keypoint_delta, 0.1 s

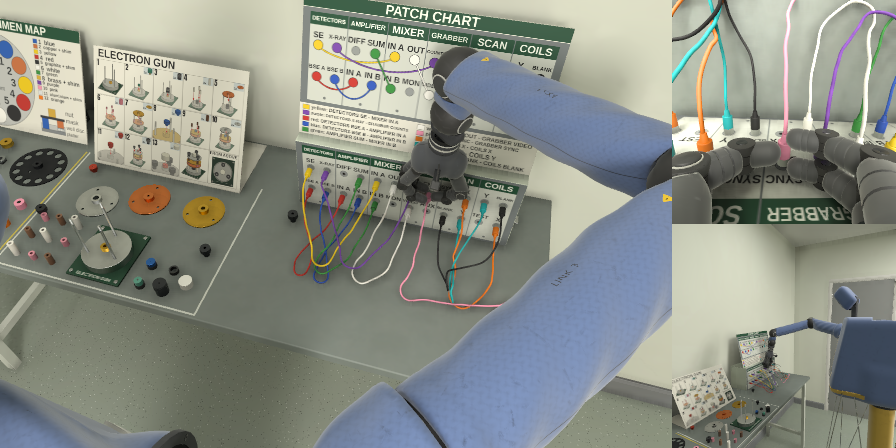R 203 862 830, -1 99 16, -96 -6 29, 5, tips 0 -15 159, 15 11 161, -15 14 160. Base. Camera 1843, 0 75 66, 100 0 0

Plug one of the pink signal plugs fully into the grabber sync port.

R500499500496500502505500499t500501499i500500499m500500500 B500500500
